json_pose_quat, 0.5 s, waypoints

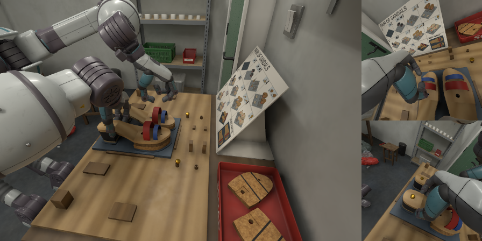R 638 23 90, -16 1 -99, -8 100 3, 51, tips 20 20 153, 30 92 154, 5 93 154. L 759 128 134, -9 -5 -100, -88 -46 10, 12, tips 24 -35 133, 26 -81 136, 9 -54 93. Base. Camera 949 -414 463, -15 79 -59, 98 19 0
{"right": {"position": [0.638, 0.023, 0.090], "rotation": [0.079, 0.043, -0.996, -0.010], "gripper": 0.051, "thumb": [0.020, 0.020, 0.153], "index": [0.030, 0.092, 0.154], "middle": [0.005, 0.093, 0.154]}, "left": {"position": [0.759, 0.128, 0.134], "rotation": [0.042, 0.853, -0.520, -0.025], "gripper": 0.012, "thumb": [0.024, -0.035, 0.133], "index": [0.026, -0.081, 0.136], "middle": [0.009, -0.054, 0.093]}, "base": [0.000, 0.000, 0.000]}

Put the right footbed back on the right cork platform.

{"right": {"position": [0.638, 0.023, 0.096], "rotation": [0.079, 0.043, -0.996, -0.011], "gripper": 0.036, "thumb": [0.026, 0.070, 0.137], "index": [0.029, 0.059, 0.144], "middle": [0.006, 0.074, 0.149]}, "left": {"gripper": 0.007, "thumb": [0.024, -0.040, 0.131], "index": [0.027, -0.077, 0.133], "middle": [0.009, -0.054, 0.091]}}
